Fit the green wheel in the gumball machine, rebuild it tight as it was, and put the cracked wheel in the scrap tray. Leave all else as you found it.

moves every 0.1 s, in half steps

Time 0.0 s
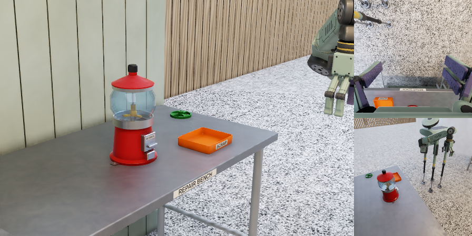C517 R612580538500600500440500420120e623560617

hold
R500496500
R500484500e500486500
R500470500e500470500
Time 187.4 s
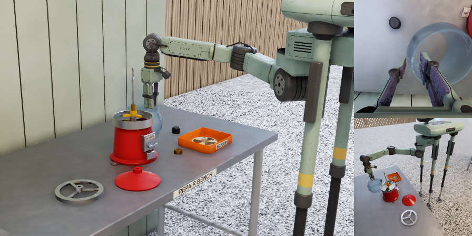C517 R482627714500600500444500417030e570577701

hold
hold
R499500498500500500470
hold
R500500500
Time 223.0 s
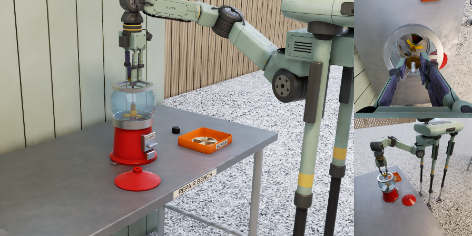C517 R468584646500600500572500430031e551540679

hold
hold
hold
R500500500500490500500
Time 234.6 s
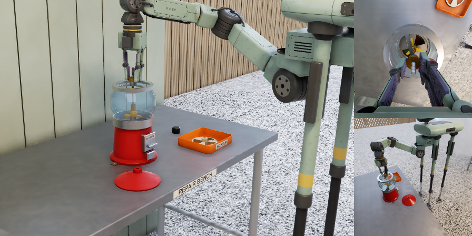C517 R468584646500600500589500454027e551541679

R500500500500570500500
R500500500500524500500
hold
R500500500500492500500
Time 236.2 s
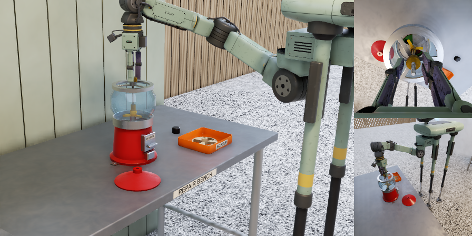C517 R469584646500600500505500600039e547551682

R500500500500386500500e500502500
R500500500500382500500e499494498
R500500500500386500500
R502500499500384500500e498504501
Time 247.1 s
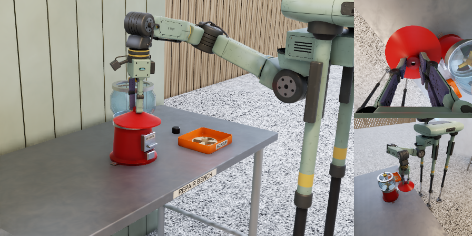C517 R477593598498600499466500594027e532554668

R498382524500470500500
R497384533501468502500
R494392551499470503500
R492402567499470503500
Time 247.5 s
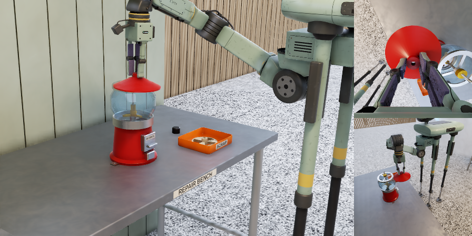C517 R476569607497600497445501584027e536544667

R487416583499468503500
R485426596499466503500
R484446605499468503500e528484520
R481466610499468504500e533482522
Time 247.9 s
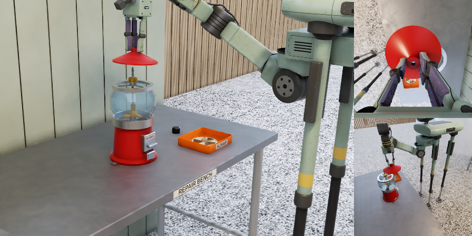C517 R473554628496600495426501567027e541540670

R480488607499470503500e529494524
R482508593499474503500e519506523
R486528564501482502500e512516523
R490542537502488499500
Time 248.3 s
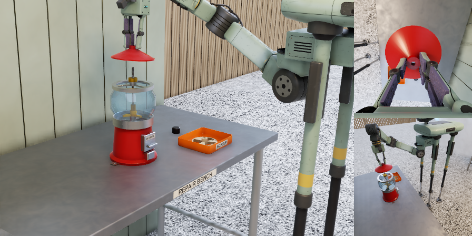C517 R470557646496600493416500554027e546541675

R492554513507494495500
R496558499511498494500
R498548494509500497500
R499532496506500498500
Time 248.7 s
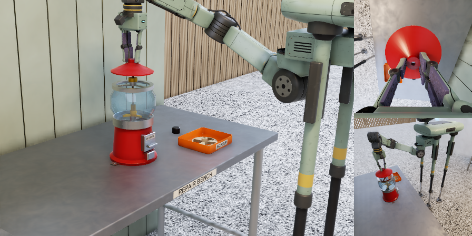C517 R469568646499600499415500552027e545545677

R500516500
hold
hold
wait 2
R501500497
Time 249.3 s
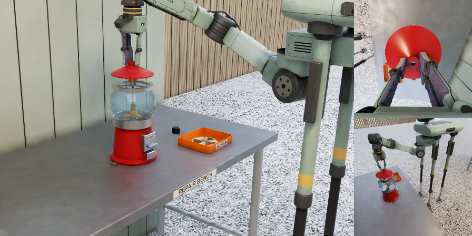C517 R469570646500600500415500552027e545546678

R501502497
R500506500
R500508500
R500508500
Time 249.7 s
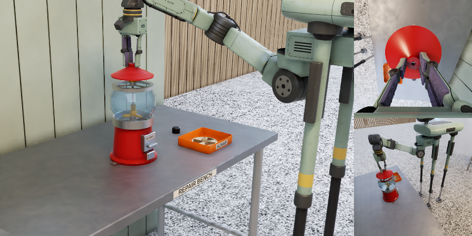C517 R469571646500600500415500552027e545547678

R500506500
R500506500
R500504500
hold
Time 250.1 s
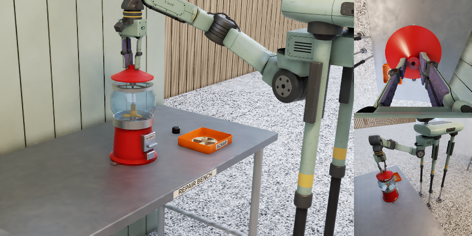C517 R469573646500600500415500552027e545548679

hold
R500512500
R500524500499502498500
R500526500
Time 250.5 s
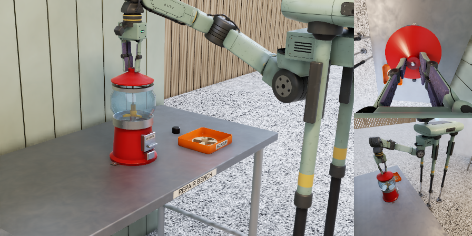C517 R469577646500600500415501553027e545549679

R502520499500500500500
R502510499
R500502500
hold
hold
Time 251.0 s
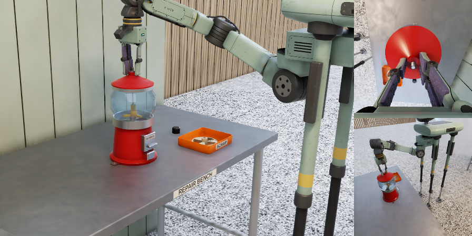C517 R469579646500600500415500553027e545551680

R500500500500500500519
hold
hold
hold
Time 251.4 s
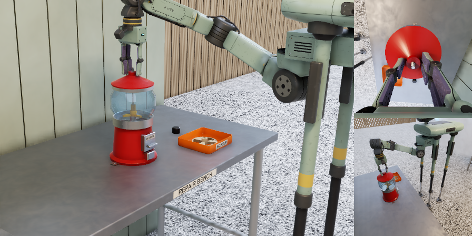C517 R469579646500600500415500553042e545551680

hold
hold
R500496500
R500480500
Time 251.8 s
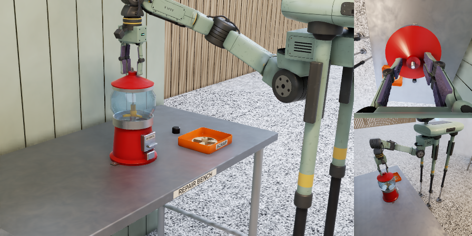C517 R469578646500600500415500553047e545550680

R501464502
R504456505500498500500
R507460514500496500500
R515476537500492500500
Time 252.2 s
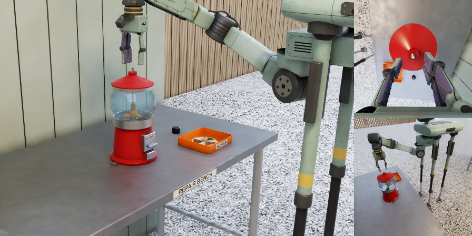C517 R470569648500600500414500551047e546546678

R528498560500488500500e538498531
R537522580500484500500e554508547
R542540589502480499500e568504548
R543556591502478499500e570514550
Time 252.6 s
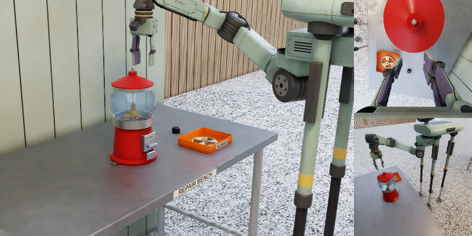C517 R478575666500600500408500539047e557547687

R543564587500476500500e564532550
R540578579500474500500e563536546
R540584571500474500500e564526537
R541588568500474500500e563532533
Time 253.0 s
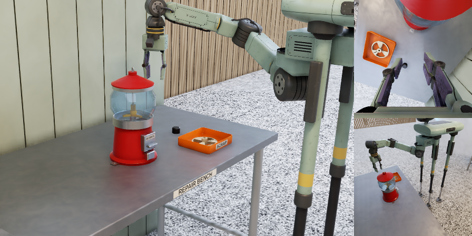C517 R487592683500600500402500520047e572553697

R540590565500474500500
R538592561499474498500
R538592561500474500500
R538592561500474500500
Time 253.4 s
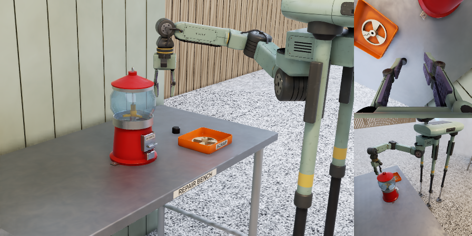C517 R496613697500600500400500500047e583564703

R538592561500474500500
R535588558502476499500
R534586556502476499500
R529570545500480500500
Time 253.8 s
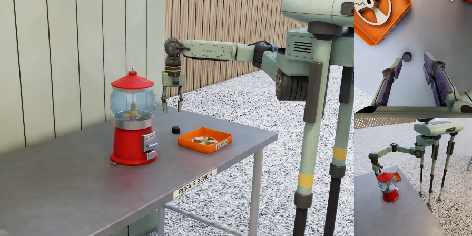C517 R503632709500600500402500482047e593575706

R524558538500484500500
R517540526500488500500
R510528518501492502500
R505514509
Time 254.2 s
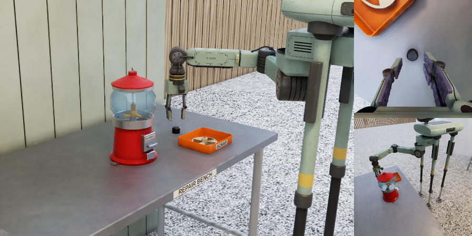C517 R507640714500600500403500474047e597580706

R503504503
R500498500502500499500
hold
R500502500
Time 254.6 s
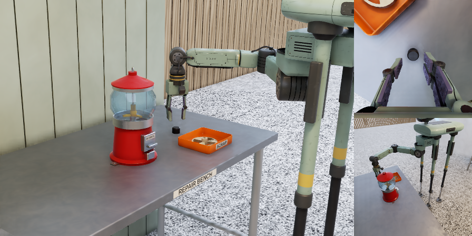C517 R507640714500600500403500474047e597580706

R500518500
R500536500
R500548500
R500552500
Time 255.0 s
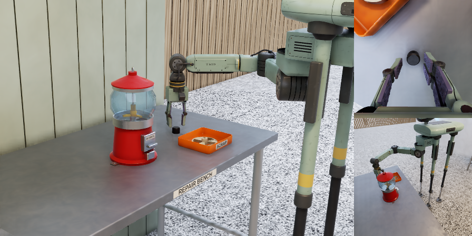C517 R507648714500600500403500474047e597584706

R500542500
R499530498
R500514500
R500504500
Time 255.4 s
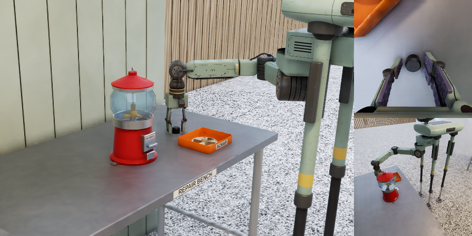C517 R507654714500600500403500474047e597587706

hold
R500500500500500500460
R500500500500500500460
R500500500500500500460
R500500500500500500460
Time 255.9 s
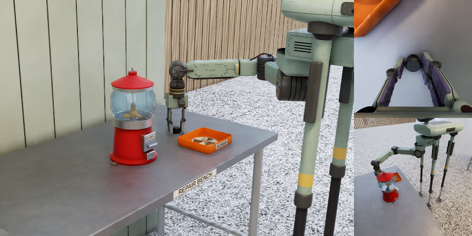C517 R507654714500600500403500474032e597587706

hold
hold
hold
hold
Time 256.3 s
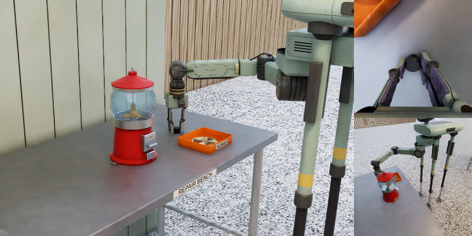C517 R507654714500600500403500474030e597587706

hold
hold
R499480498
R499456496500496500500
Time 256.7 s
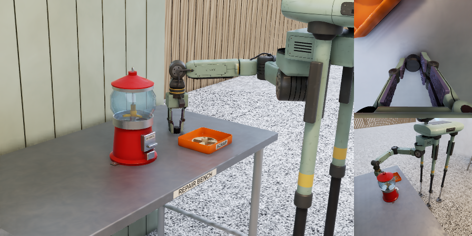C517 R507652714500600500403500474029e597586706

R491430486500488500500
R484414472499480498500
R475400458499470498500e473454497
R470398451500464500500e466458495
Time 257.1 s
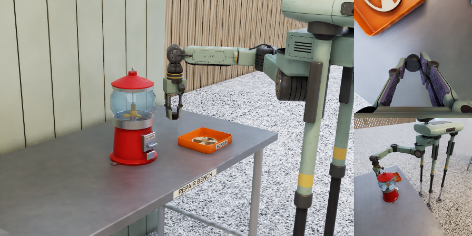C517 R504634708500600500408500460029e594577706

R468398445500462500500
R467402444500460500500
R464402440500458500500
R464402440499458498500e456428477
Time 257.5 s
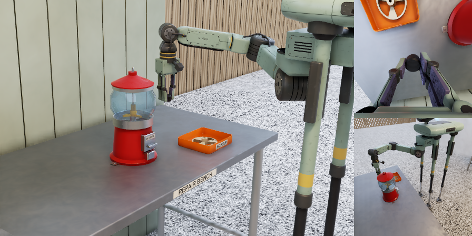C517 R497615698500600501422500438029e585567704

R466400438497456499500e457424473
R466404440498458501500
R464406439500458500500
R462408435500456500500
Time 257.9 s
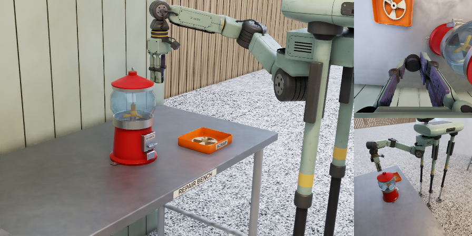C517 R489591683500600500450500414029e574553698

R460412429500454500500
R456418424500454500500
R455430420500454500500
R453440415501454502500
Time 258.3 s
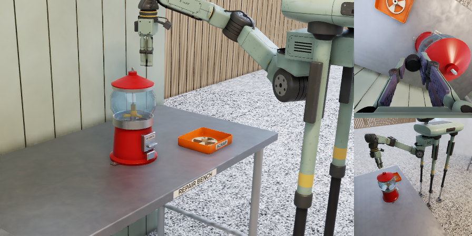C517 R479573666500600500483500402029e560545688

R455454414501456502500
R460470421500460500500
R466492438500470500500
R476510455500478500500
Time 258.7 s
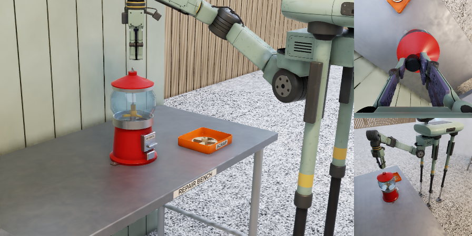C517 R471566651500600500510500400029e548542677

R487522475500488500500
R495526491500496500500
R497518499
R500506500498500501500
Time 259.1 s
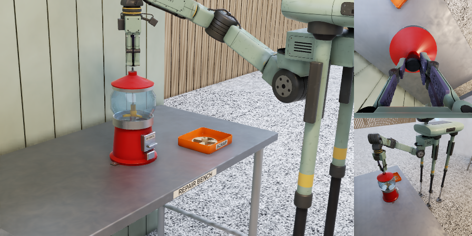C517 R468570646500600500518500402029e545544677

hold
hold
hold
R500502500
hold
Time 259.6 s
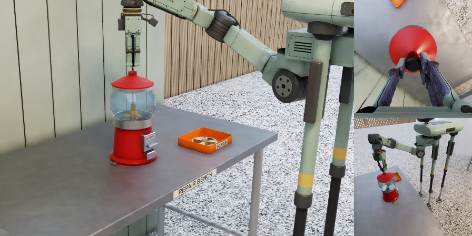C517 R469570646500600500518500402029e546545677

R500504500
R500508500
R500510500
R500508500
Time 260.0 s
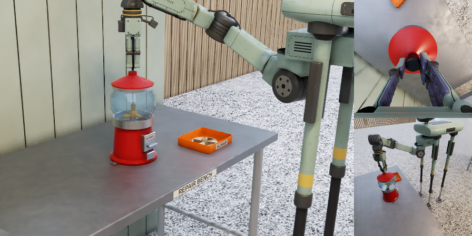C517 R469572646500600500518500402029e546545678

R500508500
R500508500
R500508500
R500508500
